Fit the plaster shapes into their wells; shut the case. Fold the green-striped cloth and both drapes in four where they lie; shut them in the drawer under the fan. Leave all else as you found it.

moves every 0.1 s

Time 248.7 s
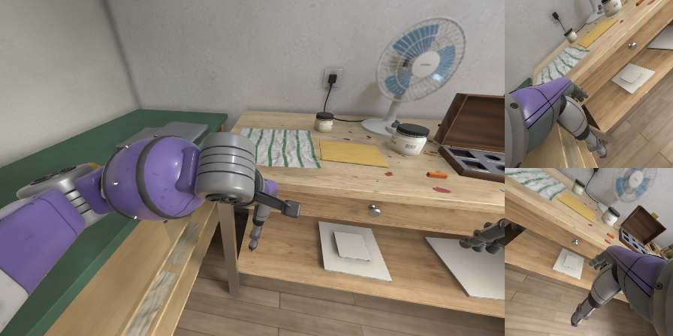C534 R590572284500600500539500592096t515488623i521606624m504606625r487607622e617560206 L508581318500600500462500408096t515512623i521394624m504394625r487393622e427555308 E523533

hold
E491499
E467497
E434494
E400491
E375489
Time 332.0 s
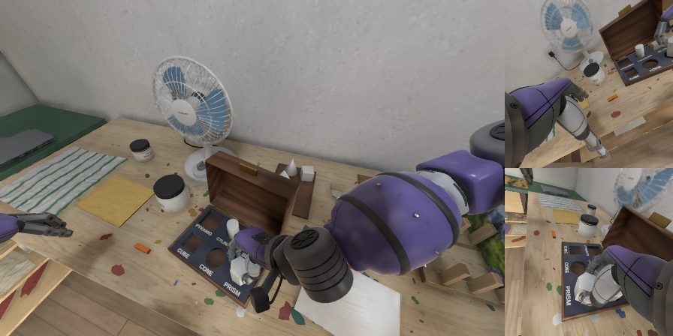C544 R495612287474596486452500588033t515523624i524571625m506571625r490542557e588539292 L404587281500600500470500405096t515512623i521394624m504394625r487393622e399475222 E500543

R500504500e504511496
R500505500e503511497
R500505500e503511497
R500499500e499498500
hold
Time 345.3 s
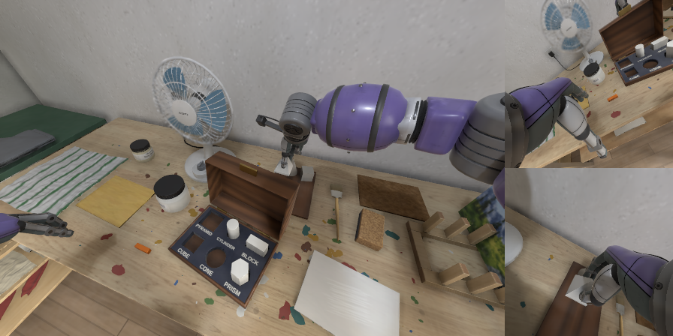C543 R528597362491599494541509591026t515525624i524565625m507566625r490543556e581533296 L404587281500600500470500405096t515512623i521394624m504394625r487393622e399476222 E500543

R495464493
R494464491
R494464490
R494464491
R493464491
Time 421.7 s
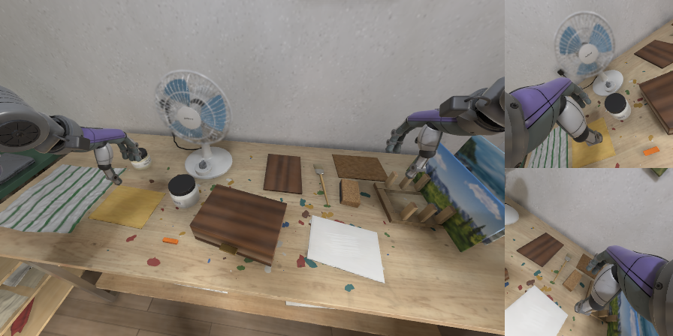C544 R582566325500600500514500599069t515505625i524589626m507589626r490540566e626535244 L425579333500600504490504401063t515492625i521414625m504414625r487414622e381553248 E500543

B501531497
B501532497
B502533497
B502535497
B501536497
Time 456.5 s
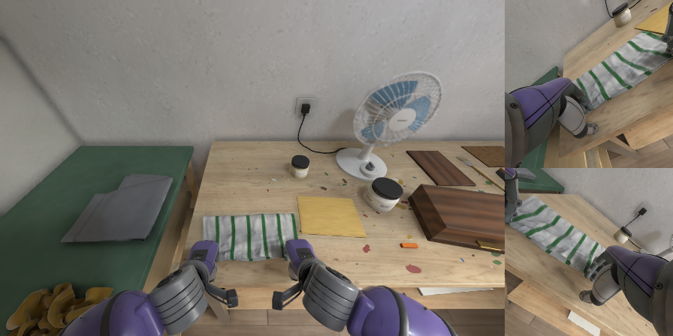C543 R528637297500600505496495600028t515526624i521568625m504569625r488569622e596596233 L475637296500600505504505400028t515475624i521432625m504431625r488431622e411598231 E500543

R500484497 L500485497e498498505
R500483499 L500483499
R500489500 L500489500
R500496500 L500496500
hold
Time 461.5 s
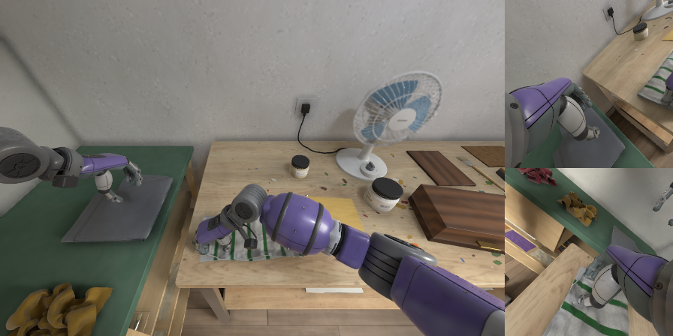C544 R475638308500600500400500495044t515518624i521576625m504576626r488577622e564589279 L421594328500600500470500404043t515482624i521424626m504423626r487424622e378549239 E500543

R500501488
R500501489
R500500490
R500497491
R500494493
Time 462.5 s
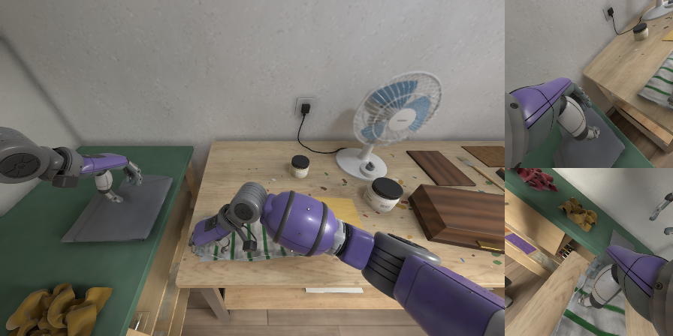C543 R474632306500600500400500495044t515518624i521576625m504576626r488577622e565588280 L421594328500600500470500404043t515482624i521424626m504423626r487424622e378549239 E500543

R497501530
R498506527
R498507521
R500505511
R500502504
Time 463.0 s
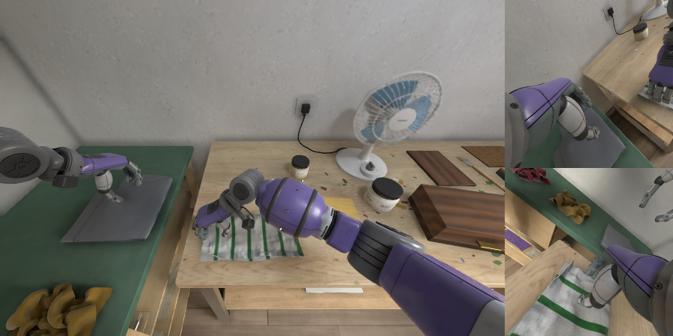C544 R473634318500600500400500495044t515518624i521576625m504576626r488577622e560585283 L421594328500600500470500404043t515482624i521424626m504423626r487424622e378549239 E500543

hold
R500500500
hold
R500500500
R500502500
R500504500
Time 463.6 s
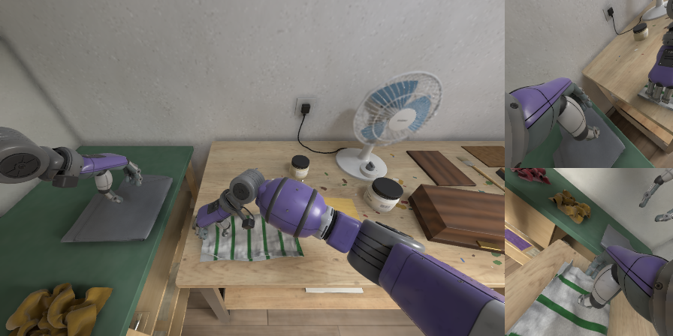C544 R473634318500600500400500495044t515518624i521576625m504576626r488577622e560585283 L421594328500600500470500404043t515482624i521424626m504423626r487424622e378549239 E500543

R500504500
R500504500
R500504500
R500504500
R500504500
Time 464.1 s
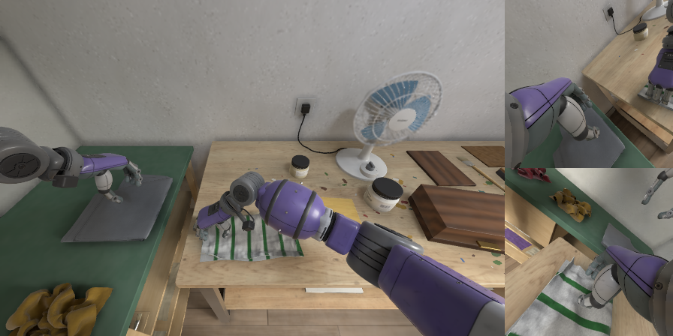C544 R473636318500600500400500495044t515518624i521576625m504576626r488577622e559586283 L421594328500600500470500404043t515482624i521424626m504423626r487424622e378549239 E500543

R500504500
R500504500
R500504500
R500504499
R500504499
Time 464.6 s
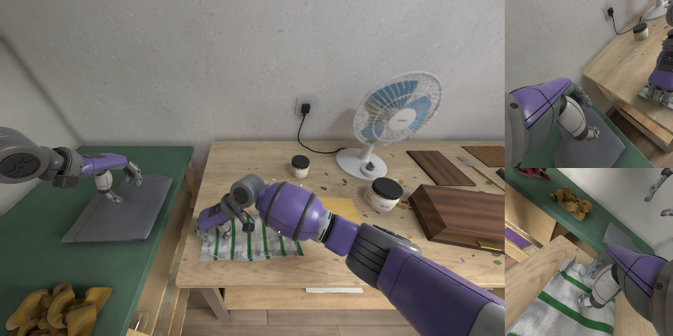C544 R473638318500600500400500495044t515518624i521576625m504576626r488577622e559587282 L421594328500600500470500404043t515482624i521424626m504423626r487424622e378549239 E500543

R500504500
R500505500
hold
R501505500t500502500r500497500
R502504500t501508499i500498500m500499500r500494500
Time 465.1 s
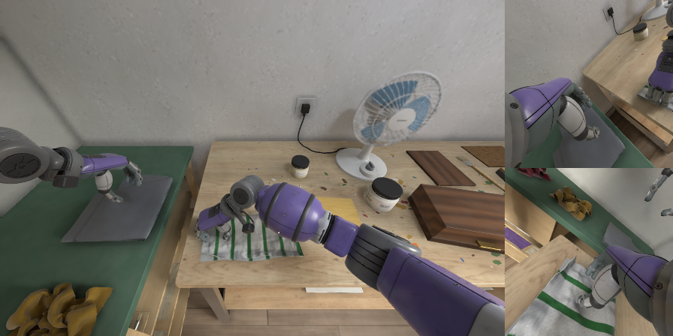C543 R473639318499600500400499495044t515517624i521576625m504576625r488576622e558587282 L421594328500600500470500404043t515482624i521424626m504423626r487424622e378549239 E500543

R503504500t501515498i500494500m500497500
R503504500t502525495i499487498m500494499
R504504500t503530490i499482496m500490498r500498500
R505503500t502524491i499483496m500490498r500496500
R504503500t501512496m500492499r500494500
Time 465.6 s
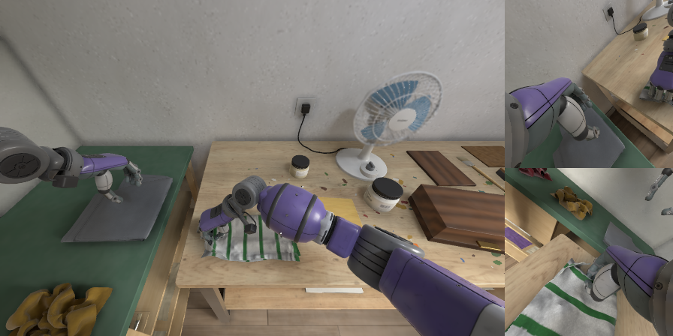C543 R474639318499600500400499495001t517547617i520561623m504565623r488569622e559587282 L421594328500600500470500404043t515482624i521424626m504423626r487424622e378549239 E500543

R503503500t500501501i500495499r500493500
R503503501t500498502i500496500m500498501r500494500
R504503501t499495503i501497500r500495500
R505504500t499495503
R505504500t499496503r500497500
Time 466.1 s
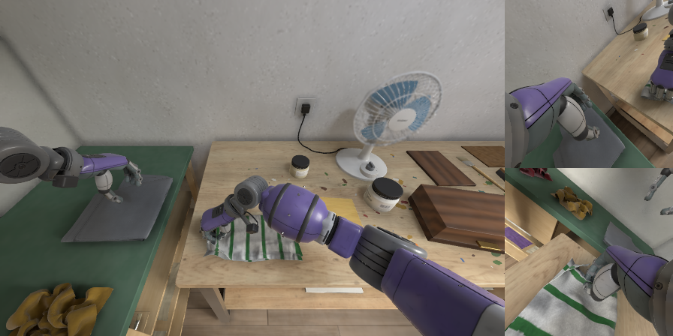C543 R475639318499600500400499495003t516542621i521559623m504562623r488561622e560587282 L421594328500600500470500404043t515482624i521424626m504423626r487424622e378549239 E500543

R504504500t500499501m500499501
R504504500t501505498i500496499m500498500r500498500
R505504500t501510496i499493499m500496500r500498500
R505504500t502515493i499490497m500495499
R505505501t502517492i499489496m500495498
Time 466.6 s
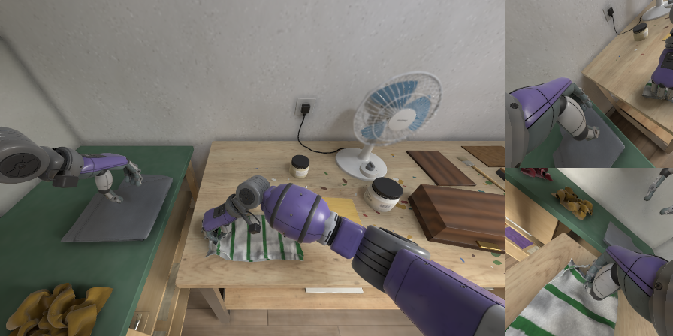C543 R476639318499600500400499495000t516545620i520558624m504558623r488558622e561587282 L421594328500600500470500404043t515482624i521424626m504423626r487424622e378549239 E500543

R505505501t503518491i500487495m500495498r500498500
R505504501i500486495
R505504501t503517491m500496499
R505505500t503518491i499485495m500495499r500499500
Rr500499500
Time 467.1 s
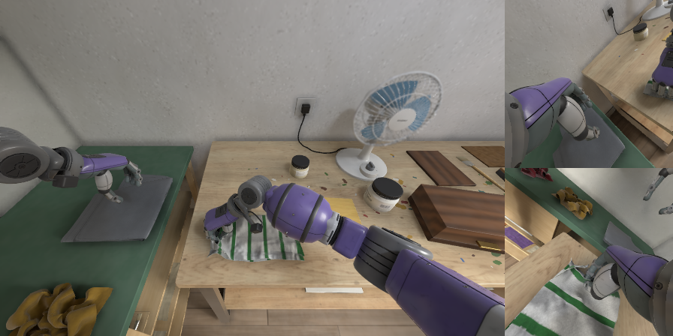C543 R477639319499600500400499495000t516547620i521559624m504556623r488557622e562587281 L421594328500600500470500404043t515482624i521424626m504423626r487424622e378549239 E500543

R504504500i499484494r500498500
Rt503519491m500495498
Ri498483494
Rm501495498r500499500
Rt502519490m501494498r500498500
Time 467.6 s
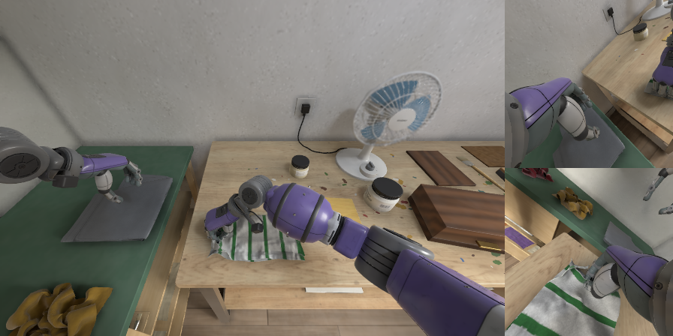C543 R478639319499600500400499495000t515547621i520558625m504555623r488555622e563587282 L421594328500600500470500404043t515482624i521424626m504423626r487424622e378549239 E500543

Rt503520490i500482493
Ri500482493
hold
Rt502521489m500493497
Rr500499500
Ri498481492
R502504500
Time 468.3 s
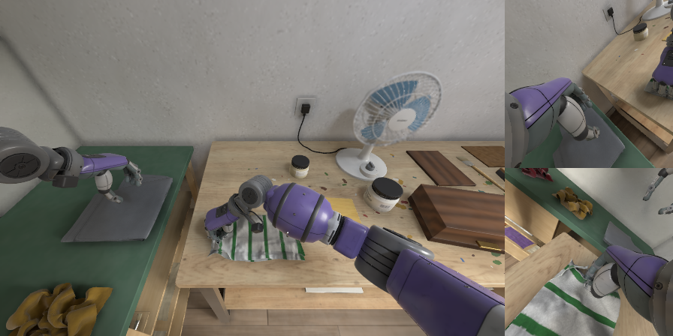C543 R478639319499600500400499495000t516547621i521558625m504554624r488553622e563587281 L421594328500600500470500404043t515482624i521424626m504423626r487424622e378549239 E500543

R503501500
R504496501
R506491501500501500500
R507487501500501501500
R508486500500500502500
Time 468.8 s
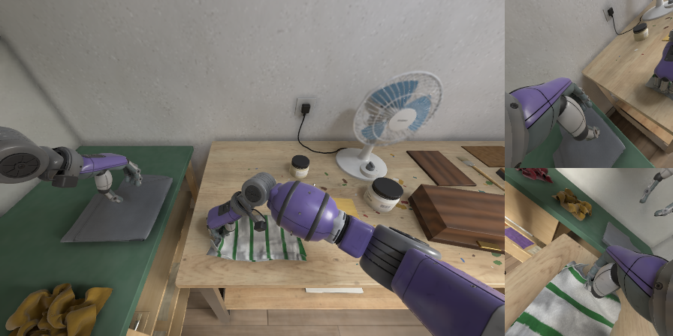C544 R480635318499600500400499496000t515547621i518558625m503554624r488552622e566586281 L421594328500600500470500404043t515482624i521424626m504423626r487424622e378549239 E500543

R509486500500499503500
R510487500499500504500 L500501500
R510487500499500504500
R512488500500500505500
R512489500500500505500
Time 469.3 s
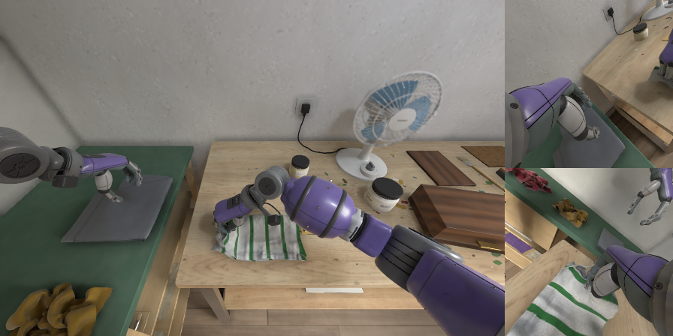C544 R485628319492600500400492495000t515547621i518558625m503554624r488552622e573585280 L421594328500600500470500404043t515482624i521424626m504423626r487424622e378549239 E500543

R511491500499500504500
R509492500499500503500
R506494500500500502500
R504496500500500502500
R502498500
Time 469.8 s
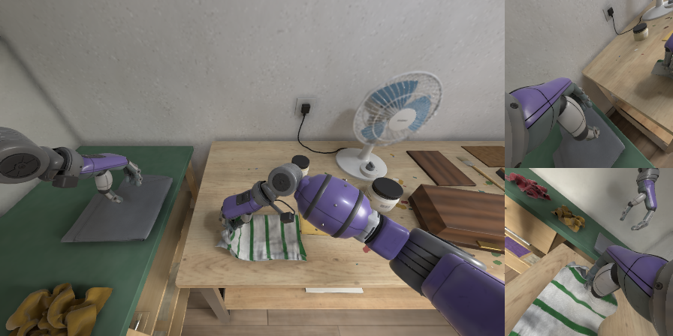C544 R489624319486599500401486495000t515547621i518558625m503554624r488552622e577584278 L421594328500600500470500404043t515482624i521424626m504423626r487424622e378549239 E500543

hold
hold
R504499500500500501500
R509497500500501502500
R514496500499501504500
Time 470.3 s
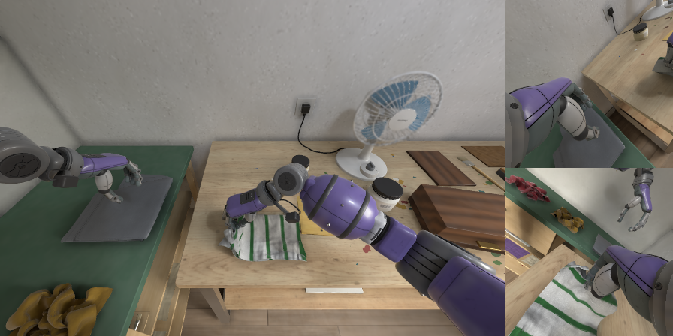C544 R492623319484599500401484496000t515547621i518558625m503554624r488552622e579584277 L421594328500600500470500404043t515482624i521424626m504423626r487424622e378549239 E500543

R516495500499501505500
R517494500500501506500
R517494500500501506500
R518495501499501506500
R518497500499501505500
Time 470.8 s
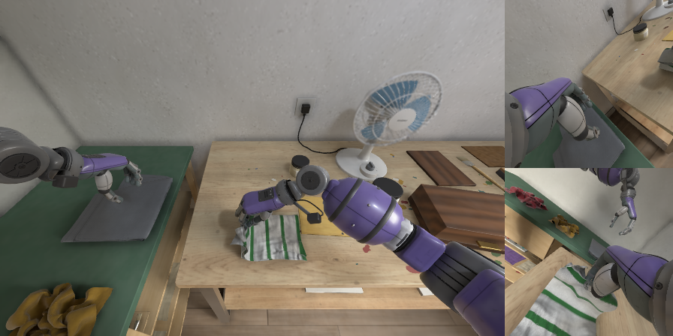C543 R500620319474596499404474498000t515547621i518558625m503554624r488552622e587584271 L421594328500600500470500404043t515482624i521424626m504423626r487424622e378549239 E500543

R518497501500501506500
R517498500500501507500
R518500500500501507500
R518501500500500507500
R518502501500500508500
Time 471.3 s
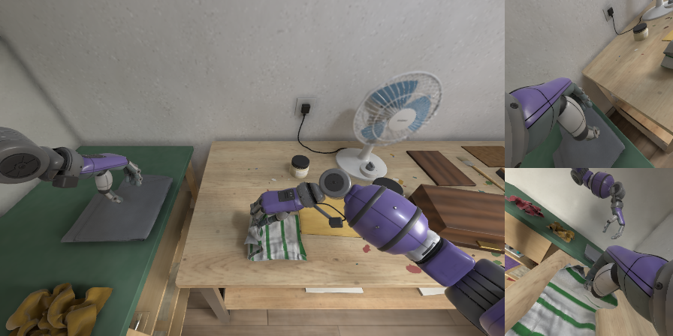C544 R510619319462592500408462499000t515547621i518558625m503554624r488552622e594585265 L421594328500600500470500404043t515482624i521424626m504423626r487424622e378549239 E500543

R517503501499500508500
R517504501499500507500
R517505500500500507500
R517505500500500508500
R516506500500500508500
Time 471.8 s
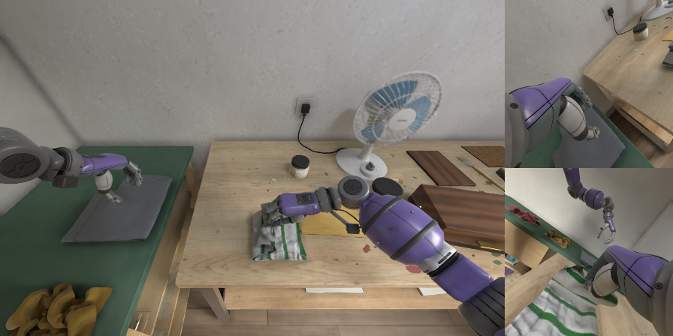C544 R518622319449586499414449499000t515547621i518558625m503554624r488552622e596587259 L421594328500600500470500404043t515482624i521424626m504423626r487424622e378549239 E500543

R516508501500500508500
R515509501500500508500
R514510501500500508500
R514510500500500507500
R514511500499500507500
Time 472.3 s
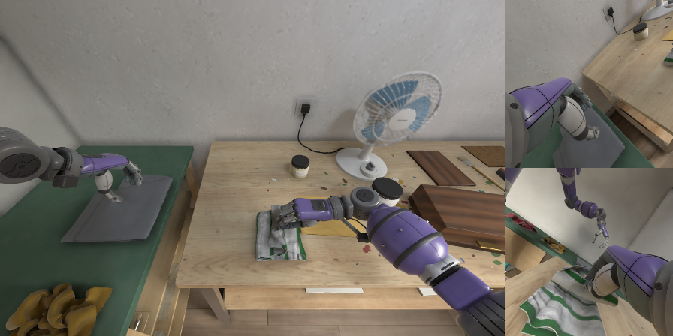C544 R526626319437578500422437499000t515547621i518558625m503554624r488552622e595590255 L421594328500600500470500404043t515482624i521424626m504423626r487424622e378549239 E500543

R513511501500500506500e497502501
R511511500500500505500
R510509500500500504500
R507508500500500503500
R505506500500500502500
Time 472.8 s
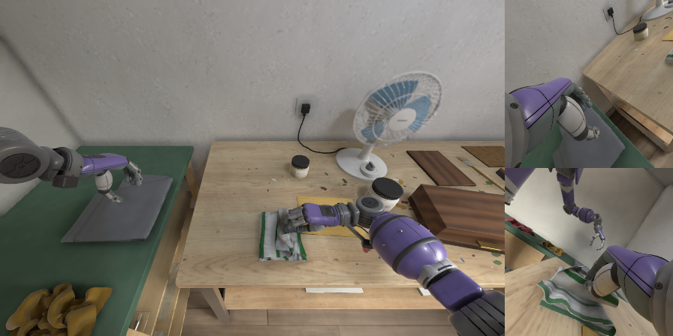C544 R530631319431572500428431499000t515546621i518558625m503554624r488552622e593591255 L421594328500600500470500404043t515482624i521424626m504423626r487424622e378549239 E500543

R502503500
hold
hold
R500500500
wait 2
R501500500500500498500t503515493i502485494m501496498r500501500
R501499500500500495500t501500500i503494498m501501500r500505500
